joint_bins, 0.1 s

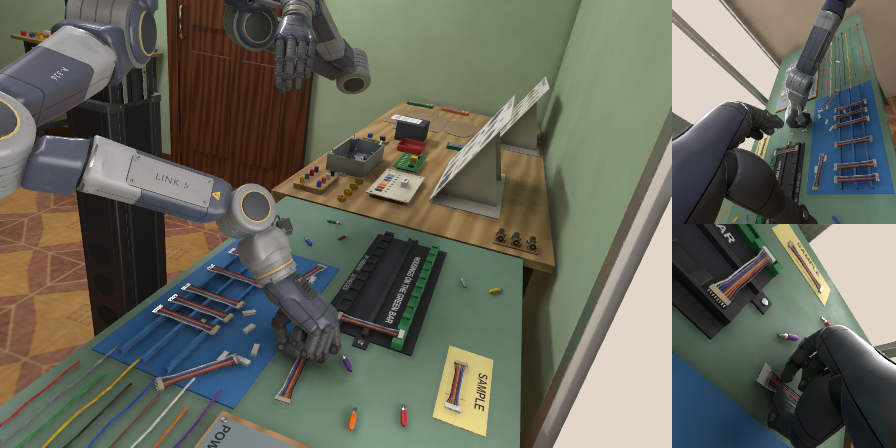R joints 72 70 -119 103 21 -50 55, 468 -306 0, 2 -21 -98, 100 8 0, 3, tips 18 33 107, 19 58 108, 6 44 67, -10 42 59, -22 41 54. L joints 47 75 -43 144 95 -83 27, 249 40 319, 10 -24 -97, -37 89 -26, 96, tips 15 12 123, 21 -106 124, 4 -106 125, -13 -107 122, -28 -104 102. Torso joints 583. Base. Camera 633 -815 490, -24 87 -44, 94 33 12

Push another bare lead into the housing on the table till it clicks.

128 128 128 128 128 127 128 0 128 128 128 128 128 128 128 128 128 128 128 128 128 128 128 128 128 128 128 128 128 128 255 128 128 128 128 128 128 128 128 128 128 128 128 128 128 128 128 128 128 128
